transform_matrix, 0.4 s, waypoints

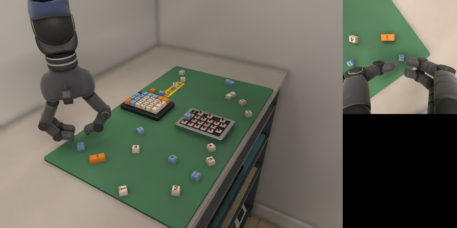R 779 184 43, -1 0 -100, 27 96 -1, 20, tips 0 -22 159, 15 21 160, -15 20 160. Base. Camera 194 257 458, 73 -41 -55, -49 -87 -1
matrix: -0.963 0.270 -0.010 0.779 0.270 0.963 -0.003 0.184 0.009 -0.005 -1.000 0.043; gripper: 0.020; thumb: 0.000 -0.022 0.159; index: 0.015 0.021 0.160; middle: -0.015 0.020 0.160
base: 0.000 0.000 0.000

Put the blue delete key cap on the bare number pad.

matrix: -0.964 0.265 -0.002 0.780 0.265 0.964 0.003 0.187 0.003 0.003 -1.000 0.041; gripper: 0.022; middle: -0.015 0.021 0.160
base: 0.000 0.000 0.001
